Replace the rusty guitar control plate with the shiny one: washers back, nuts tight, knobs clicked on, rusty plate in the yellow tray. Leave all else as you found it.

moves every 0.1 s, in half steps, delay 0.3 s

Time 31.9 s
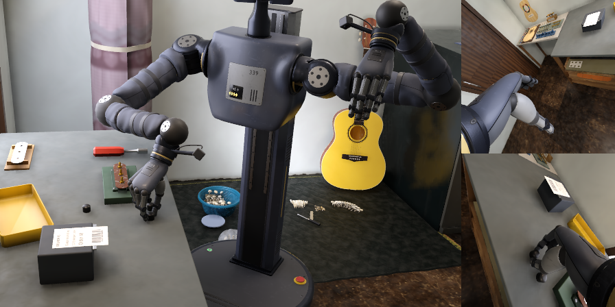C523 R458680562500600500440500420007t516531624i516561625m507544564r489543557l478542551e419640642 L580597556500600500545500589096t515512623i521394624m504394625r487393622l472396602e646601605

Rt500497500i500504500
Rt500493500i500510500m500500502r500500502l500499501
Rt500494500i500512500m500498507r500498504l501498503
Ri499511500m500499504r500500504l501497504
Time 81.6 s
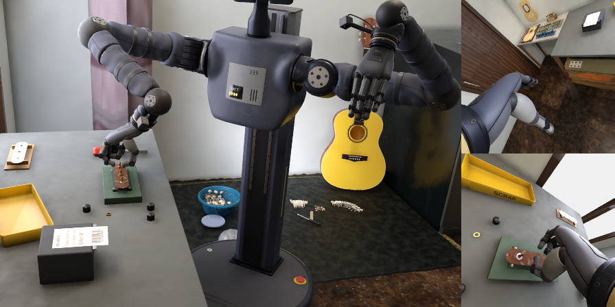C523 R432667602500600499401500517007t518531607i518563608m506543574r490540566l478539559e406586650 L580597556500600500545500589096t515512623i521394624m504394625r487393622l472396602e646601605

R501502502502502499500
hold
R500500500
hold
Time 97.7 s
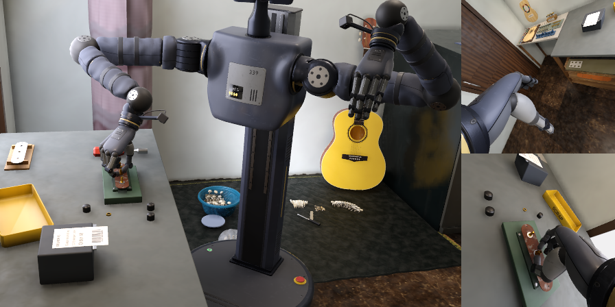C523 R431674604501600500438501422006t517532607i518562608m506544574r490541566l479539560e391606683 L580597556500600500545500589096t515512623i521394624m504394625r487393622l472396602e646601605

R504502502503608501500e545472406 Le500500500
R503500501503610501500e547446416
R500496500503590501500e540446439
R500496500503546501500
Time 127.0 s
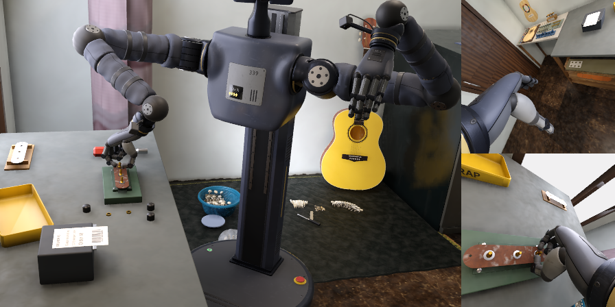C523 R429675616500600500404500526003t517534606i518560608m506544574r490540566l479539559e401592657 L580597556500600500545500589096t515512623i521394624m504394625r487393622l472396602e646600605

R500500500500466500500t500502498i500497498m500500499r500500499
R500500500500450500500i500497497m500500497r500500498l500501498e492486524
R501500497500428500500t501504499r500500497e475502554
R501500497500408500500t500504498i501495498m500500497r500500497e461528588
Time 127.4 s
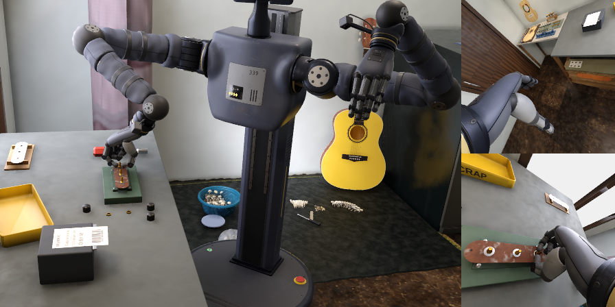C523 R429675616500600500401500514003t517532606i519557608m506544574r490540566l479539559e399592660 L580597556500600500545500589096t515512623i521394624m504394625r487393622l472396602e646600605

R499500498499400498500t501504498i501494498m500500497r500500497l501501498e461540614
R500500500499398498500t501505498m500500497l501501498e469544631
R502500499498398501500t501506497i501493497m500500497r500501498l500501498e480540633
R502502499498400501500m500500497r500501498l500500498
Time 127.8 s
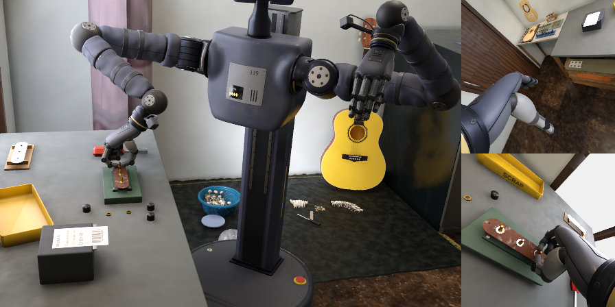C523 R429675616501600500410501456002t517534606i518557608m506544571r490540563l478540557e393595677 L580597555500600500545500589096t515512623i521394624m504394625r487393622l472396602e646600605

R500502500500408500500t501507496i501492496m500500497r500501498l500500498
R501502502500418500500t502508496i502492496r500501498
R501502502499426498500i502491495m500500498r500501498l500501498
R501502502501434497500t501509495i502490495r500501498
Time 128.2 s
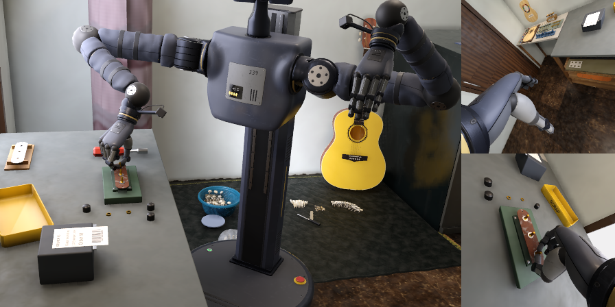C523 R428674615500600501466500406002t517534606i518557608m507544567r490541560l478540554e390601702 L580597556500600500545500589096t515512623i521394624m504394625r487393622l472396602e646601605

R501502502501440497500
R501502502500442500500t502510495m500501498r500501498l500501499
R501502502500442500500e498502489
R501502502502440499500
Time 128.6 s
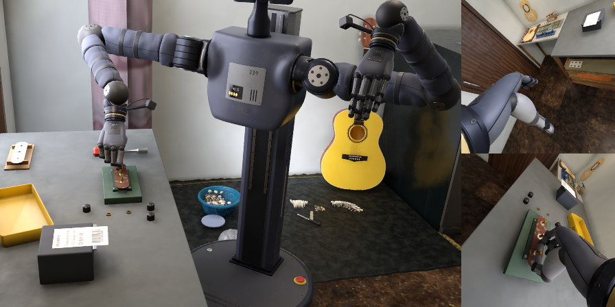C523 R429674615500600501520501402002t517534606i519557608m507544565r490542558l478541552e391600707 L580597555500600500545500589096t515512623i521394624m504394625r487393622l472396602e646601605

R501502502502438499500
R501502502502430499500
R501502502501418497500
R501502502501408497500
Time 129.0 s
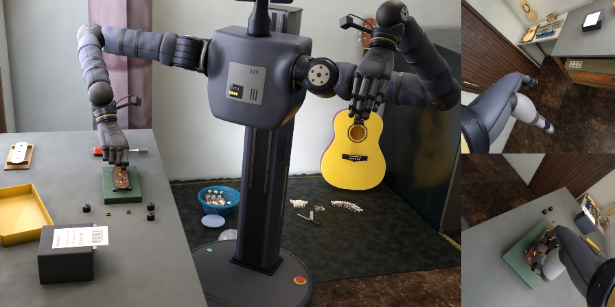C523 R429674615499600500561501421002t517534607i519557608m507545563r490543556l478542551e391601703 L580597556500600500545500589096t515512623i521394624m504394625r487393622l472396602e646601605

R501502502502402499500e503500418
R501502502502400499500
R501502502502398499500
R499502503502398499500e520494407
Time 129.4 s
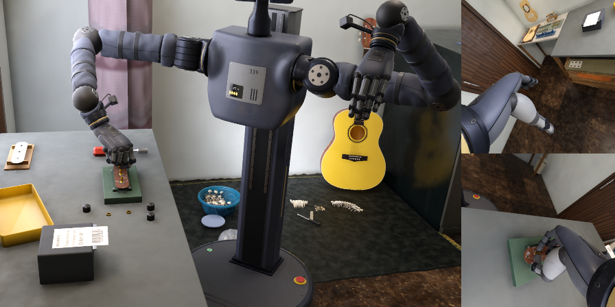C523 R429674615499600499596500473002t517534607i519557608m507545563r490543556l478542551e390602689 L580597556500600500545500589096t515512623i521394624m504394625r487393622l472396602e646601605

R499502503501398502500
R499502503501398502500
R499502503503398501500e526496432
R499502503503398501500
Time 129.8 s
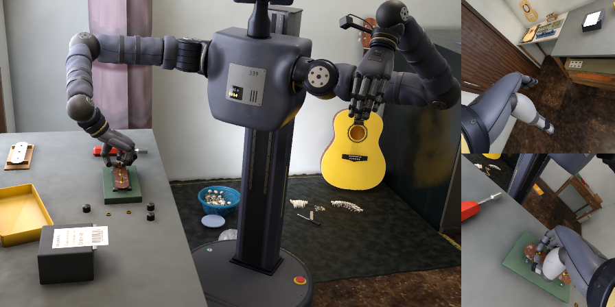C523 R430674615500600499587500548002t517534607i519557608m507545563r490543556l478542551e394601670 L580597556500600500545500589096t515512623i521394624m504394625r487393622l472396602e646600606

R499502503501398502500e524486452
R498502501500398500500
R498502501500400500500e516486473
R498502501500420500500
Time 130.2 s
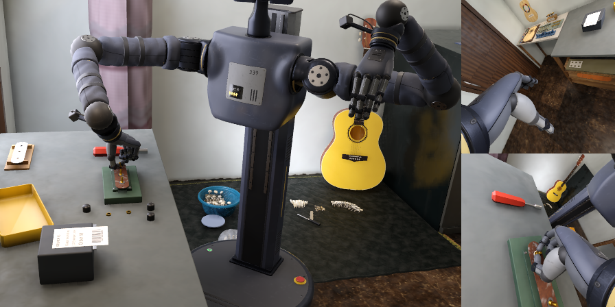C523 R430674616500600500528500596002t517534607i519557608m507545563r490543556l478542551e399600657 L580597555500600500545500589096t515512623i521394624m504394625r487393622l472396602e646601605

R498502501501458502500
hold
R500502500
hold
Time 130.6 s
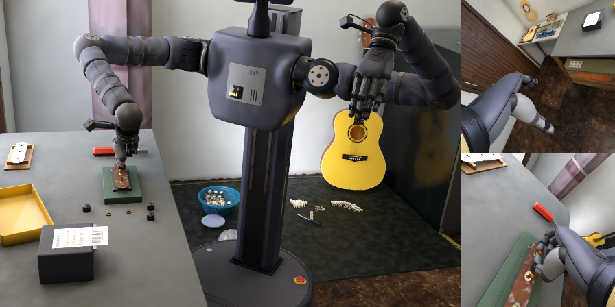C523 R429674616500600499467501594002t517534607i519556608m507545563r490543556l478542551e402598654 L580597556500600500545500589096t515512623i521394624m504394625r487393622l472396602e646600605

R500502500502504499500t501506497i501495497
R500502500502510499500t500501500i500499500
R500502500499532498500t500498500i500501500
R500502500497572499500t500497500i499503500e491510513
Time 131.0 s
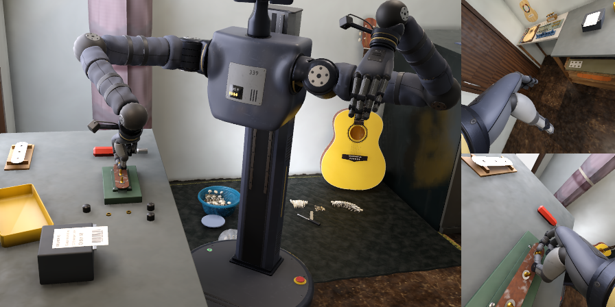C523 R429674616500600500462500592002t517534607i519556608m507545563r490543556l478542551e402597653 L580597556500600500545500589096t515512623i521394624m504394625r487393622l472396602e646600605

R502502499500600500500t500496500i499504500
R501500497500608500500i500503500e480512536
R501500497500608500500t501500500i500503500m500499504r500500503l500499501
R500498500500608500500m500498507r500500504l501497503e473508559
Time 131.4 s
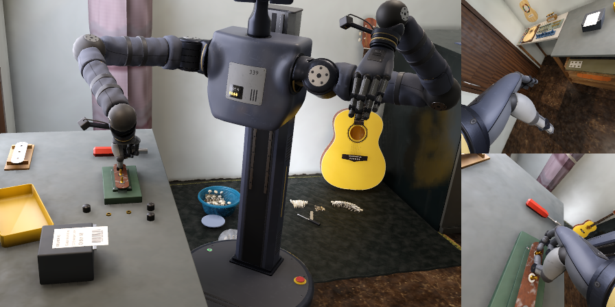C523 R429675616500600500499500600005t517532606i518558608m507545563r490543556l478542551e401599655 L580597556500600500545500589096t515512623i521394624m504394625r487393622l472396602e646601605

R500498500499608498500m500498508r500499504l500499503
R499498498497608499500t500501500m500500506r500497506l501499505e472504584
R499500498499608498500m500500504l501499504
R499500498499606498500m500501503l501499504e482496596
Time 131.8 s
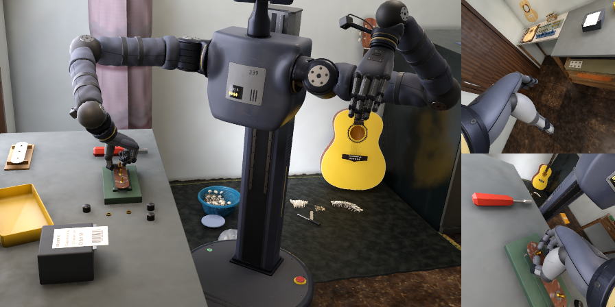C523 R430675616499600500580500560006t518531607i518562608m507543569r490543560l478540554e394602669 L580597555500600500545500589096t515512623i521394624m504394625r487393622l472396602e646600605

R498500501498606501500r500500502
R498498501498608501500r500500502l500500502
R500498500499600498500e499496581
R500500500499584498500
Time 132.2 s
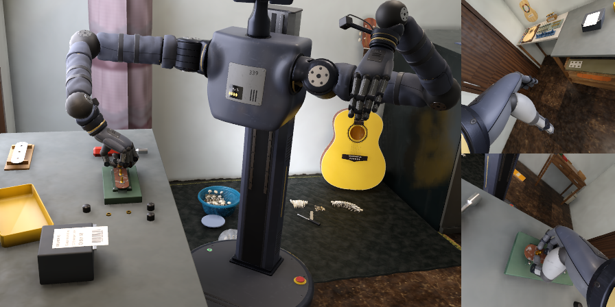C523 R429675615499600501598501482006t518532607i518562608m507544574r490540565l479539558e390602689 L580597555500600500545500589096t515512623i521394624m504394625r487393622l472396602e646600606

R500500500498574501500
R500500500500570500500
R501498502500566500500e503510531
R499500503500564500500e503522524
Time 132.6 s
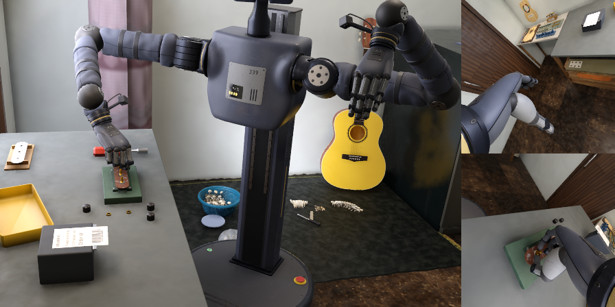C523 R429675615500600500570501429006t518532607i518562608m507544574r490540566l479539560e390601701 L580597556500600500545500589096t515512623i521394624m504394625r487393622l472396602e646600605

R498502501500564500500e501526516
R497500499500568500500
R497500499500572500500
R499500498500576500500
